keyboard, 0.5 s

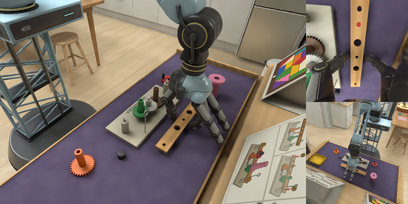R 113 438 431, 1 100 -1, 83 -1 -56, 45, tips 0 -35 176, 30 123 158, 0 33 178, -30 125 157. Camera 1277, 3 65 76, 100 -4 0

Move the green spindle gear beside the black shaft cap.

> a20 r46 w3 x11 thumb 0 6 0 middle 0 -5 0
